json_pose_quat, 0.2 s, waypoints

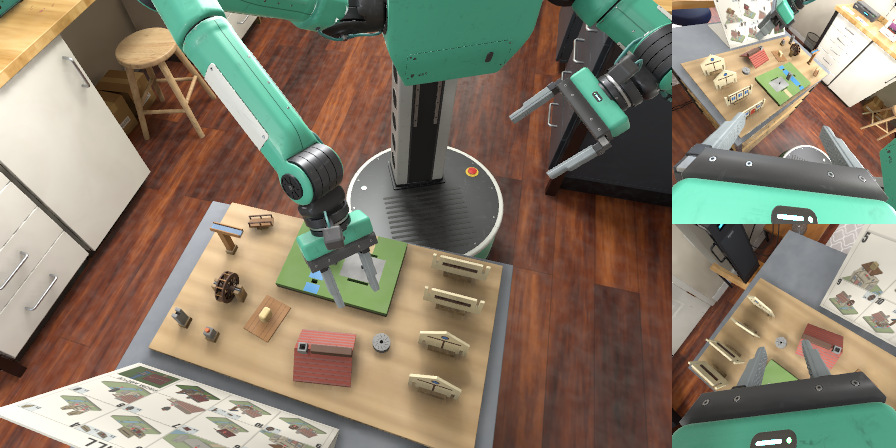R 668 -307 196, 51 19 -84, 32 -95 -2, 52. L 489 28 284, 7 -79 -61, -96 -22 18, 110. Camera 987 -314 848, -57 -1 -82, 11 99 -9
{"right": {"position": [0.668, -0.307, 0.196], "rotation": [0.056, -0.946, -0.151, -0.281], "gripper": 0.052}, "left": {"position": [0.489, 0.028, 0.284], "rotation": [0.333, 0.726, -0.527, 0.290], "gripper": 0.110}}

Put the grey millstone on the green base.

{"right": {"position": [0.681, -0.291, 0.149], "rotation": [0.069, -0.940, -0.151, -0.299]}, "left": {"rotation": [0.334, 0.726, -0.527, 0.290]}}
